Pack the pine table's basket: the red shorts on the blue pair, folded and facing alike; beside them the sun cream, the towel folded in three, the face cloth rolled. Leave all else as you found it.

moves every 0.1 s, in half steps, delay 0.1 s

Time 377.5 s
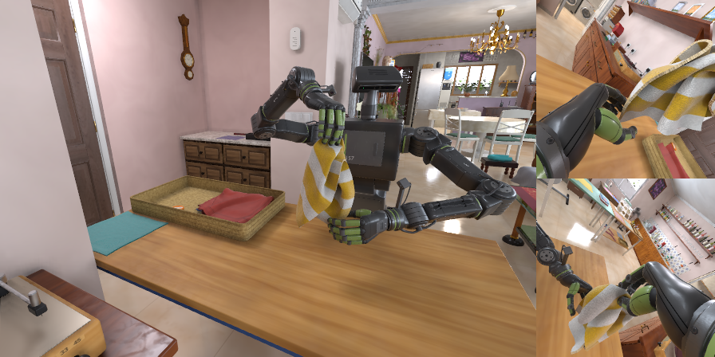C518 R545531425502596471550474418002t515536624i528552626m504554625r487547621l473549609e499530514 L548585420412509546546500589037t515480624i521428625m504427625r487428622l473423609e675579439

Lt500496500i500504500m500505500r500506500l500504500
Lt500496500i500504500m500505500r500506500l500505500
Lt500496500i500504500m500505500r500506500l500505500
Lt500496500i500504500m500505500r500506500l500505500
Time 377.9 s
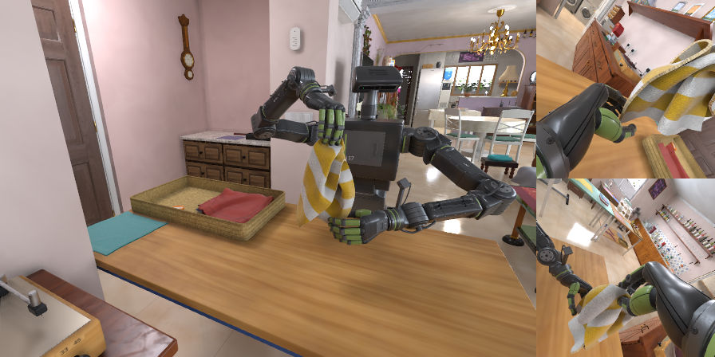C518 R545531425502596471550474418002t515536624i528552626m504554625r487547621l473549609e499530514 L548585420412509546546500589028t515476624i521433625m504433625r487435622l472429609e675579439

Lt500496500i500505500m500505500r500506500l500505500
Lt500495500i500505500m500505500r500506499l500505500
Lt500495500i500505500m500505500r500506499l500506500
Lt500495500i500505500m500505500r500506500l500506500
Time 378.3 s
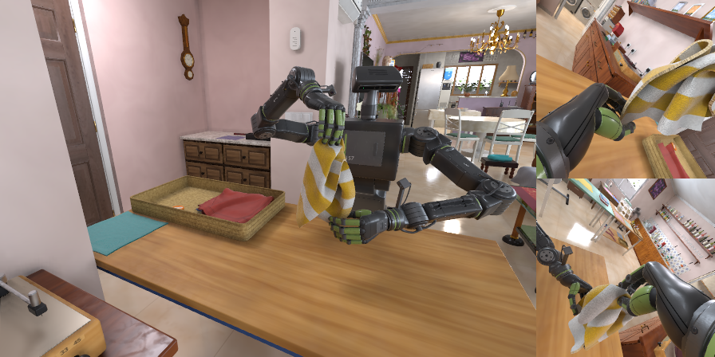C518 R545531425502596471550474418002t515536624i528552626m504554625r487547621l473549609e499530514 L548585420412509546546500589017t515471624i521438625m504440625r487443622l472435609e675579439

Lt500495500i500505500m500505500r500505500l500506500
Lt499495500i500505500m500505500r500505500l500506500
Lt499495500i500505500m500505500r500505500l500506500
Lt500495500i500505500m500505500l500506500
